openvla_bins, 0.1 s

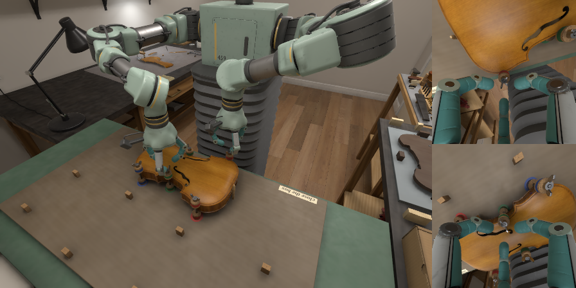R -151 62 642, 0 78 62, -1 -62 78, 39, tips 0 -27 133, 24 14 133, -24 14 133. L 47 8 707, 0 78 62, -96 -18 23, 38, tips 0 27 132, 23 -14 132, -23 -14 132. Base. Camera 1392, 0 -78 -62

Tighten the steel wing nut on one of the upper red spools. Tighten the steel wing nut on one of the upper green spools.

128 130 130 128 127 127 70 128 128 128 128 128 128 128 128 128 128 130 130 128 124 125 69 128 128 128 128 128 128 128 128 128 128 128 128
